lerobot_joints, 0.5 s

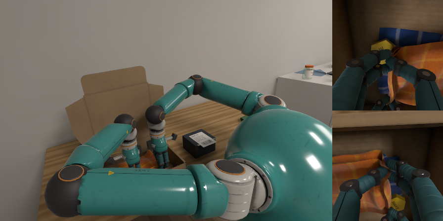R joints 135 31 -85 97 105 -82 -61, 423 85 845, 0 0 -100, -90 43 0, 0, tips 0 -8 144, 12 4 147, -12 4 147. L joints 121 77 -79 117 -78 87 41, 467 193 846, 0 0 -100, 90 -44 0, 0, tips 0 6 142, 12 -2 146, -12 4 142. Torso joints 323. Base. Camera -5 559 1362, 57 -72 -39, -80 -59 -9
{"right_j1.pos": 135.3, "right_j2.pos": 31.1, "right_j3.pos": -84.6, "right_j4.pos": 96.8, "right_j5.pos": 104.5, "right_j6.pos": -82.3, "right_j7.pos": -61.0, "right_grip.pos": 0, "right_thumb_x.pos": 0.0, "right_thumb_y.pos": -8.4, "right_thumb_z.pos": 144.4, "right_index_x.pos": 11.5, "right_index_y.pos": 4.5, "right_index_z.pos": 147.3, "right_middle_x.pos": -11.5, "right_middle_y.pos": 4.4, "right_middle_z.pos": 147.2, "left_j1.pos": 121.1, "left_j2.pos": 76.9, "left_j3.pos": -79.0, "left_j4.pos": 117.1, "left_j5.pos": -78.3, "left_j6.pos": 86.8, "left_j7.pos": 40.8, "left_grip.pos": 0, "left_thumb_x.pos": 0.0, "left_thumb_y.pos": 5.6, "left_thumb_z.pos": 141.7, "left_index_x.pos": 11.5, "left_index_y.pos": -1.7, "left_index_z.pos": 145.8, "left_middle_x.pos": -11.5, "left_middle_y.pos": 3.7, "left_middle_z.pos": 142.2, "t1.pos": 322.8, "forward.pos": 0.0, "left.pos": 0.0, "turn_left.pos": 0.0}

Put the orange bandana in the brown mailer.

{"right_j1.pos": 135.3, "right_j2.pos": 30.8, "right_j3.pos": -84.5, "right_j4.pos": 97.2, "right_j5.pos": 104.5, "right_j6.pos": -82.3, "right_j7.pos": -60.3, "right_grip.pos": 10, "right_thumb_x.pos": 0.0, "right_thumb_y.pos": -21.4, "right_thumb_z.pos": 144.4, "right_index_x.pos": 11.5, "right_index_y.pos": 19.6, "right_index_z.pos": 146.4, "right_middle_x.pos": -11.5, "right_middle_y.pos": 20.4, "right_middle_z.pos": 146.1, "left_j1.pos": 121.1, "left_j2.pos": 77.3, "left_j3.pos": -78.9, "left_j4.pos": 117.7, "left_j5.pos": -78.3, "left_j6.pos": 86.8, "left_j7.pos": 41.0, "left_grip.pos": 11, "left_thumb_x.pos": 0.0, "left_thumb_y.pos": 21.7, "left_thumb_z.pos": 144.7, "left_index_x.pos": 11.5, "left_index_y.pos": -19.8, "left_index_z.pos": 145.8, "left_middle_x.pos": -11.5, "left_middle_y.pos": -20.3, "left_middle_z.pos": 146.2, "t1.pos": 322.7, "forward.pos": 0.0, "left.pos": -0.1, "turn_left.pos": 0.0}
